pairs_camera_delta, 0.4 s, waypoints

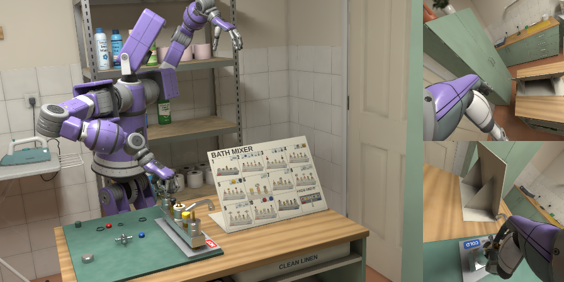R -165 199 1664, 6 97 25, 94 3 -34, 8, tips 17 30 107, 18 62 108, 6 45 63, -10 43 56. L 64 -411 2001, 6 97 24, -84 -8 53, 96, tips 15 12 123, 21 -106 124, 4 -106 125, -13 -107 122. Base. Camera 704, -7 -97 -24

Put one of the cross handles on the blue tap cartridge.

R: position x=+0 y=+0 z=+0 grip=+2 thumb thumb_x=+0 thumb_y=-2 thumb_z=+0 index index_x=+0 index_y=+1 index_z=+0 middle middle_x=+0 middle_y=+0 middle_z=+0 ring ring_x=+0 ring_y=+0 ring_z=+0 | L: position x=+0 y=+0 z=+0 | base forward=+0 left=+0 turn_left=+0.0
